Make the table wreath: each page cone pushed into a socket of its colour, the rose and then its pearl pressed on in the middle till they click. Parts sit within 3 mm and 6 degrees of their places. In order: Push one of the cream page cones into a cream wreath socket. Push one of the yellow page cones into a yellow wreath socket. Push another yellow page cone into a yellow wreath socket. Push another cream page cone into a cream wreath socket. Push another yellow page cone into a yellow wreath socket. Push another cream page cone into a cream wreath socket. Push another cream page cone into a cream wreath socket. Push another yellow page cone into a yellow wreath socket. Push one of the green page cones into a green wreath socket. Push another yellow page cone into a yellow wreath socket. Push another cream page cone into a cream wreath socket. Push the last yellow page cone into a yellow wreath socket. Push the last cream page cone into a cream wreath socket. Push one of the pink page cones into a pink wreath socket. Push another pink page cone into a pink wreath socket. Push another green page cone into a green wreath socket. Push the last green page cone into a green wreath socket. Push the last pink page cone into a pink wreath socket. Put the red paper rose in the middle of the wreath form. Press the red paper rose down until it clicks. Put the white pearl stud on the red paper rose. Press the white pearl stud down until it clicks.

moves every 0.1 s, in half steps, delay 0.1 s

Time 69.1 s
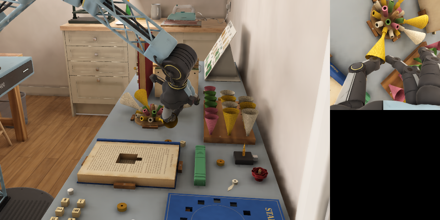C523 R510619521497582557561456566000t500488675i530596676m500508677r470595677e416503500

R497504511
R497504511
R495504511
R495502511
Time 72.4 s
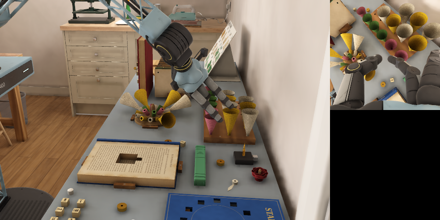C523 R531600517534576555556531423014t500480675i530621661m500518678r470625657e415490515

R523492520539582543500
R523494521544580542500i500503497
R523496520546580543500
R525498520549580544500i500503497
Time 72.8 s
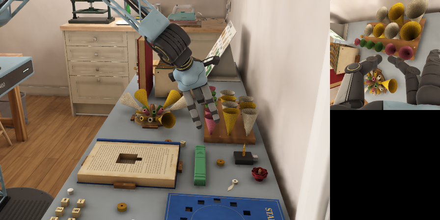C523 R536599521542572555495563422014t500480675i530619662m500518678r470625657e416489520

R525500522551578545500i500506495
R525502520555578546500
R528504519558576544500i500508493
R528508519560574545500i500503497
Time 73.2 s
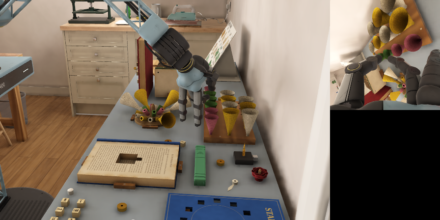C523 R542599525550566556440573468014t500480675i530623659m500518678r470625657e418490523

R528514519562572544500
R528518519564570544500
R526520516561564539500
R526520512555552533500
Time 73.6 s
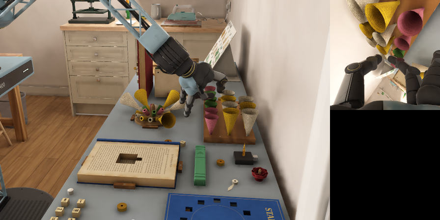C523 R547601529559558556420550532014t500480675i530624657m500518678r470625657e420494523

R521516506543540525500e515520500
R516512503528526517500
R510506503514514508500
R502502499505506504500
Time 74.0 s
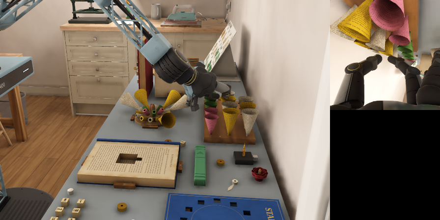C523 R552604530564553556426523563014t500480675i530624657m500518678r470625657e423497523

hold
hold
hold
R505508497501498496500
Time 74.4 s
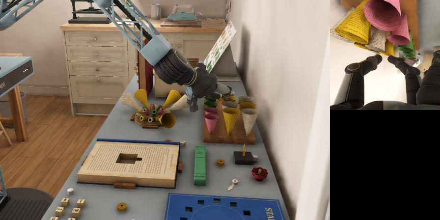C523 R552605530564553556426522564014t500480675i530624657m500518678r470625657e423497523

R508518494502498494500
R507526492
R504526495t500501501
R502518499t500504501m500496501
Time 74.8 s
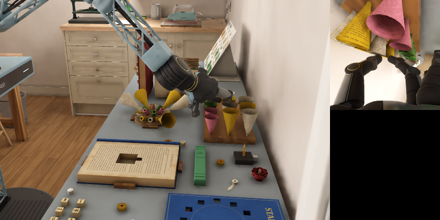C523 R553609529565551557426524563014t500480675i530624657m500518678r470625657e424501520

R503516497
Rt500505500m500496500
R501504498t500506500m500494500
Rt500506500m500494500
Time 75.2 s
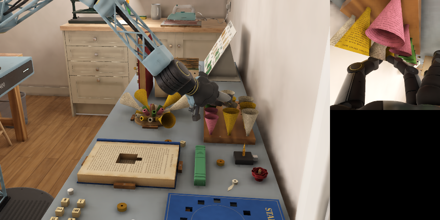C523 R553611529565551557426524563005t500485676i530624657m500513678r470625657e425503520

Rt500506500
Rt500502499m500497499
R498498501t500504498i500498502m500493497r500497502
R500488500t500506496i500493506m500489494r500493506
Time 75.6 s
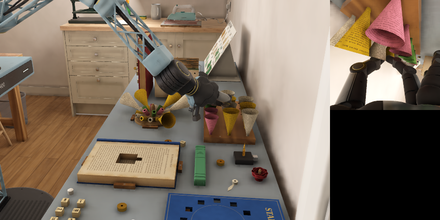C523 R553611529565551557426524563000t500488676i530624657m500510679r470624657e425502520

R500474500t500507496m500488494r500493506
R498448501494498498500t500508497i500492506m500488495r500492506
R489428507486492498500i500492506r500492506
R479408523464480495500i500492506r500492506
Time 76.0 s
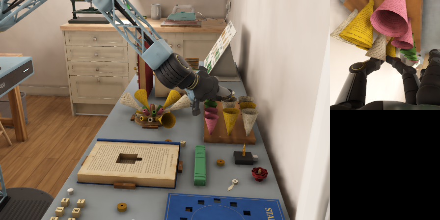C523 R552600529564554555424529559000t500489676i530614665m500509678r470614666e422496522

R464408544445468496500t500507497i500492505r500492505
R449426566439460503500i500492505r500492505
R437450577440456511500i500492505r500492505
R427476583446454521500i500492505r500492505
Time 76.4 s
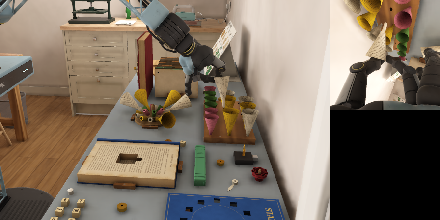C523 R543588540551572546414544527000t500489676i530606671m500509678r470605671e413480540

R419488589452452529500i500492504r500492504
R414500593457452537500
R411512594460452542500i500496502r500495502
R411520596465454546500i500496502r500496502
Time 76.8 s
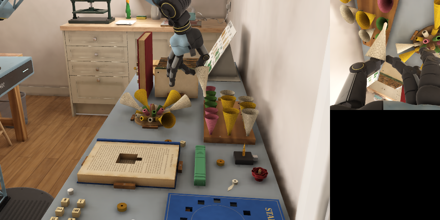C523 R525587558520592533404526485000t500489676i530598675m500509678r470597675e410475560

R410526598471456548500
R412532599474458551500
R414542598474460553500
R421552597473468555500
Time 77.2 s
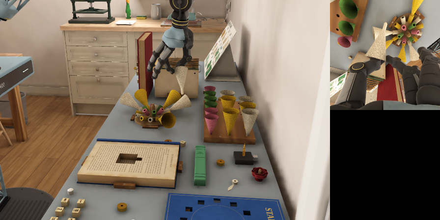C523 R507594577482597515411490456000t500489676i530595677m500509678r470594677e414481577

R430562594472474552500
R444574583469484547500
R460584571465494540500
R474578553466502530500
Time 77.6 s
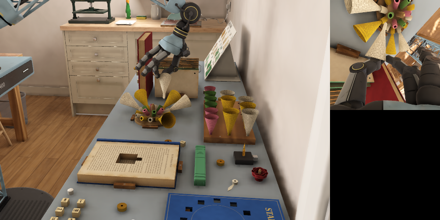C523 R494609594450586489426450454000t500489676i530595677m500509678r470594677e423500594

R487562536471504519500
R494538521481502509500
R497522511491502503500
R499510504496500501500
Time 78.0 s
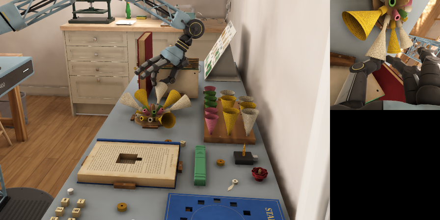C523 R492616598444580480429441462000t500489676i530595677m500509678r470594677e427513602

hold
R500500500500500500500
hold
R501500498
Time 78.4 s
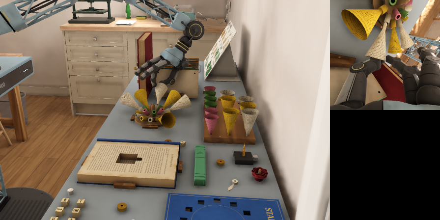C523 R493616598444580479429441463000t500489676i530595677m500509678r470594677e427513602

hold
hold
R498502501
R494506507498500499500
R491508510496500501500
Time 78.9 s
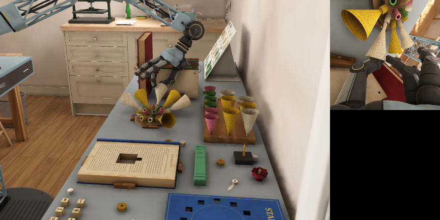C523 R492617598444580479429441463000t500489676i530595677m500509678r470594677e427513603

R488508511496498501500
R491506508496498501500
hold
hold
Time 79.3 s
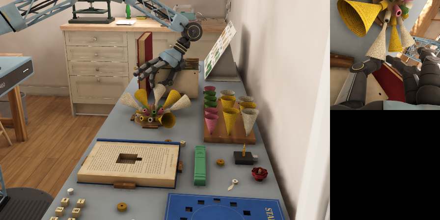C523 R491618600444579476429439464000t500489676i530595677m500509678r470594677e426514605

hold
hold
hold
R499500496502500501500
R498502493
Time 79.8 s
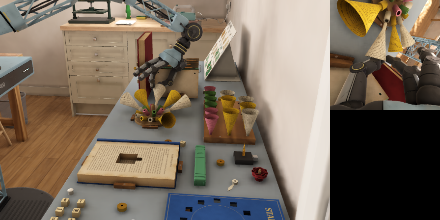C523 R491618600444579477429439464000t500489676i530595677m500509678r470594677e426514605

R498502491
R498502493
R498502491501500498500
R499502489
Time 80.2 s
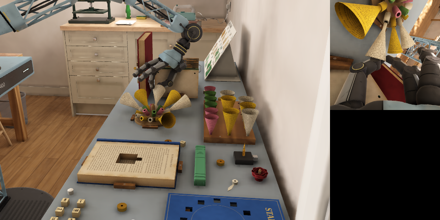C523 R490619598444580477429440463000t500489676i530595677m500509678r470594677e426513604

R500502487
R500500500
hold
hold
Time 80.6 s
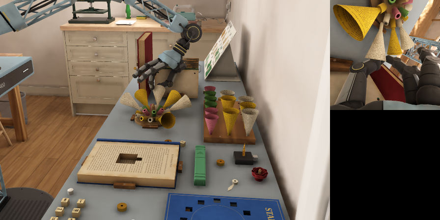C523 R490619598444580477429440463000t500489675i530595677m500509678r470594677e426513604

hold
hold
hold
R501498504
R502496507
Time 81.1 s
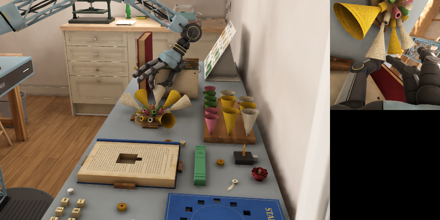C523 R490619598444580477429440463000t500489675i530595677m500509678r470594677e426513604

R501496511
R502496509
R500496508
R501498504
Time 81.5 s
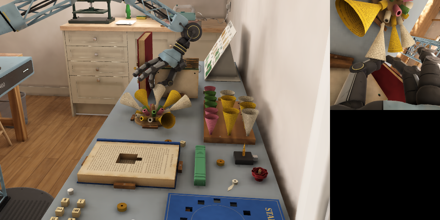C523 R491618600444580477429440463000t500489675i530595677m500509678r470594677e426513605

hold
R500500500
hold
hold
R501500498498504501500
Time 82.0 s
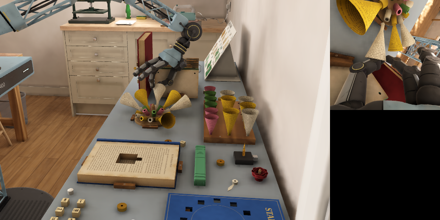C523 R490618600444580477429440463000t500489675i530595677m500509678r470594677e426513605

R503500497493510504500
R504500493492510506500
R503504490
R499504489499502502500
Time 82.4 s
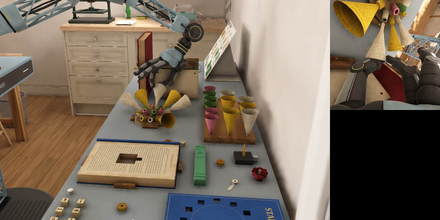C523 R491618600441577477429437469000t500489675i530595677m500509678r470594677e428517604

R497502489
R497504489
R498504487
R498504487
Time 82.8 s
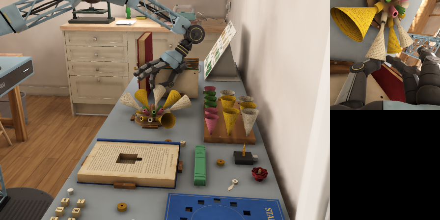C523 R491619597441577477429436470000t500489675i530595677m500509678r470594677e428517603

R500502487
R499502489
R500504487
R500504487
